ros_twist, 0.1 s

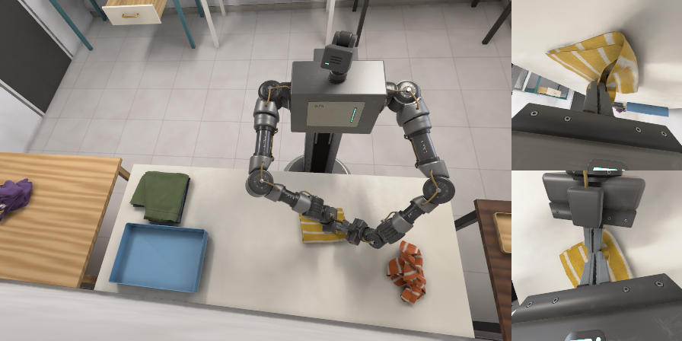R 502 57 906, 1 44 -90, 100 -9 -3, 2. L 495 75 862, -33 -67 -67, 90 -44 0, 2. Base. Camera 859 -123 2270, -41 -16 -90, -11 99 -12

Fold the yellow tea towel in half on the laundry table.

right_twist: {linear: {x: 0.020, y: -0.020, z: 0.000}, angular: {x: 0.00, y: 0.00, z: 0.00}}
right_gripper: {position: 0.003}
left_twist: {linear: {x: -0.007, y: 0.010, z: 0.000}, angular: {x: 0.00, y: 0.00, z: 0.00}}
left_gripper: {position: 0.003}
cmd_vel: {linear: {x: 0.000, y: 0.000}, angular: {z: 0.00}}
